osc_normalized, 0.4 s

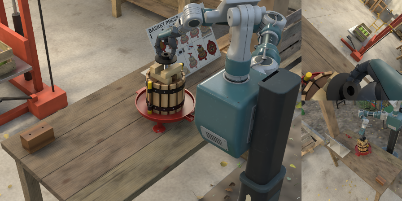R 512 -186 310, 0 1 -100, 98 18 0, 33, tips 16 23 124, 24 70 125, 6 71 125, -10 43 56, -22 42 51. Base. Camera -572 988 1258, 57 -57 -59, -71 -71 0

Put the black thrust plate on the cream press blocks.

[-0.001, 0.002, -0.171, 0.000, 0.000, 0.000, 0.62, 0.000, 0.000, 0.000, 0.000, 0.000, 0.000, 0.000, 0.000, 0.000, 0.000, 0.000, 0.000, 0.000, 0.000, 0.000, 0.000, 0.000, 0.000]
